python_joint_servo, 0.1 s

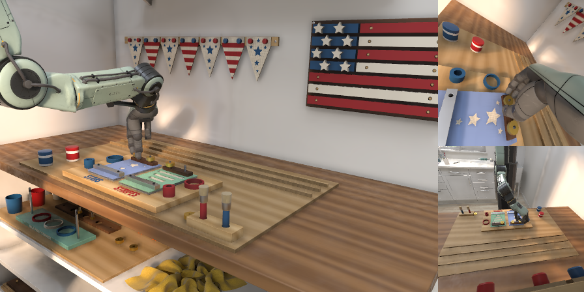R joints -25 12 83 33 -73 -60, 505 325 66, 2 3 -100, 16 99 3, 29, tips 19 32 149, 31 80 150, 8 80 150, -13 48 80. Torso joints 780. Base. Camera 192 -825 380, 45 86 -24, 89 -45 2
arm.servo_j([-0.431, 0.204, 1.442, 0.570, -1.267, -1.051])
arm.gripper.move(0.029)
arm.move_thumb(0.019, 0.032, 0.149)
arm.move_index(0.031, 0.080, 0.150)
arm.move_middle(0.008, 0.080, 0.150)
arm.move_ring(-0.013, 0.048, 0.080)
torso.move(0.780)
base.move(0.000, 0.000, 0.000)

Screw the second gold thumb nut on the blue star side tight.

arm.servo_j([-0.407, 0.322, 1.274, 0.658, -1.437, -1.367])
arm.move_ring(-0.013, 0.049, 0.079)
